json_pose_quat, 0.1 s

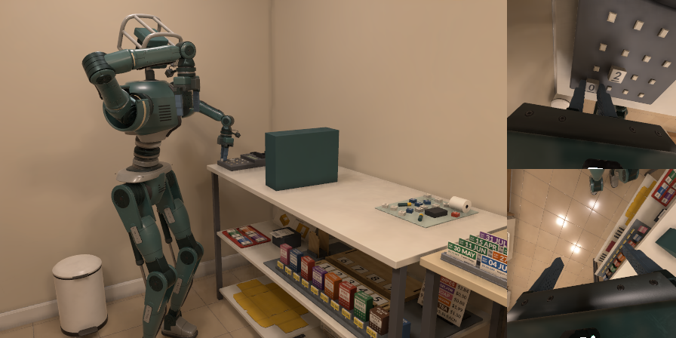R 341 -240 397, 0 0 -100, 0 100 0, 110. L 124 503 46, -10 -12 -99, 77 -64 0, 21. Base. Camera 1112 -1592 562, -35 90 -24, 93 36 -2
{"right": {"position": [0.341, -0.240, 0.397], "rotation": [0.001, 0.000, 1.000, 0.001], "gripper": 0.110}, "left": {"position": [0.124, 0.503, 0.046], "rotation": [0.031, 0.903, 0.422, -0.071], "gripper": 0.021}, "base": [0.000, 0.000, 0.000]}

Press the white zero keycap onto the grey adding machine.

{"right": {"position": [0.342, -0.237, 0.397], "rotation": [0.000, 0.000, 1.000, 0.000]}, "left": {"position": [0.125, 0.503, 0.033], "rotation": [0.035, 0.903, 0.422, -0.070], "gripper": 0.012}}
